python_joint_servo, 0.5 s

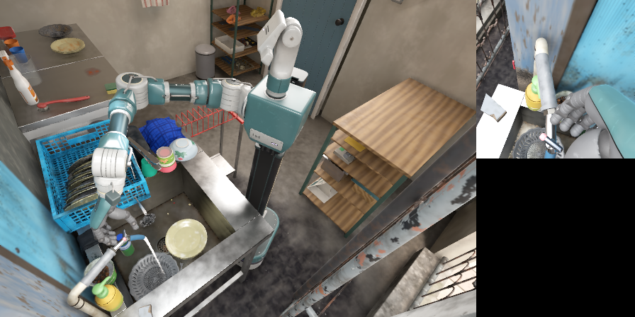R joints 102 49 -97 88 -95 70 -101, 633 -179 559, -11 43 -89, 83 -46 -32, 52, tips 15 13 125, 21 80 125, 4 80 125, -13 80 122, -27 83 109. Torso joints 733. Base. Camera 771 194 1251, -61 -26 -75, -48 87 9
arm.servo_j([1.775, 0.856, -1.699, 1.541, -1.661, 1.224, -1.765])
arm.gripper.move(0.052)
arm.move_thumb(0.015, 0.013, 0.125)
arm.move_index(0.021, 0.080, 0.125)
arm.move_middle(0.004, 0.080, 0.125)
arm.move_ring(-0.013, 0.080, 0.122)
arm.move_little(-0.027, 0.083, 0.109)
torso.move(0.733)
base.move(0.000, 0.000, 0.000)

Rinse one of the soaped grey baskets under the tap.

arm.servo_j([1.829, 0.850, -1.671, 1.527, -1.619, 1.306, -1.757])
arm.move_thumb(0.016, 0.013, 0.124)
arm.move_middle(0.003, 0.080, 0.125)
arm.move_ring(-0.012, 0.081, 0.122)
